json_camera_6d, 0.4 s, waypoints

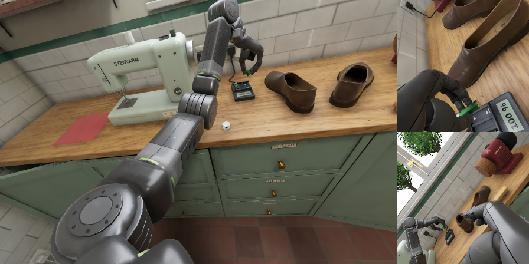R 348 22 75, -68 -34 65, 71 -54 46, 96, tips 15 -12 123, 21 106 124, 4 106 125, -13 107 122, -28 104 102. L 195 -238 616, 8 61 79, -99 14 -1, 9, tips 14 -34 124, 24 -59 125, 6 -59 125, -10 -43 56, -22 -42 51. Camera 1209, -20 -72 -67
{"right": {"position": [0.348, 0.022, 0.075], "rotation": [-0.191, -0.772, -0.607, 0.707, -0.537, 0.461], "gripper": 0.096, "thumb": [0.015, -0.012, 0.123], "index": [0.021, 0.106, 0.124], "middle": [0.004, 0.106, 0.125], "ring": [-0.013, 0.107, 0.122], "little": [-0.028, 0.104, 0.102]}, "left": {"position": [0.195, -0.238, 0.616], "rotation": [0.120, 0.776, -0.619, -0.990, 0.144, -0.012], "gripper": 0.009, "thumb": [0.014, -0.034, 0.124], "index": [0.024, -0.059, 0.125], "middle": [0.006, -0.059, 0.125], "ring": [-0.010, -0.043, 0.056], "little": [-0.022, -0.042, 0.051]}}

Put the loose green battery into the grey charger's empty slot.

{"right": {"position": [0.350, 0.037, 0.088], "rotation": [-0.191, -0.771, -0.607, 0.706, -0.538, 0.462], "gripper": 0.096, "thumb": [0.015, -0.012, 0.123], "index": [0.021, 0.106, 0.124], "middle": [0.004, 0.106, 0.125], "ring": [-0.013, 0.107, 0.122], "little": [-0.028, 0.104, 0.102]}, "left": {"position": [0.196, -0.237, 0.618], "rotation": [0.119, 0.775, -0.621, -0.990, 0.143, -0.012], "gripper": 0.000, "thumb": [0.014, -0.044, 0.121], "index": [0.023, -0.054, 0.124], "middle": [0.006, -0.054, 0.123], "ring": [-0.010, -0.042, 0.056], "little": [-0.022, -0.042, 0.051]}}
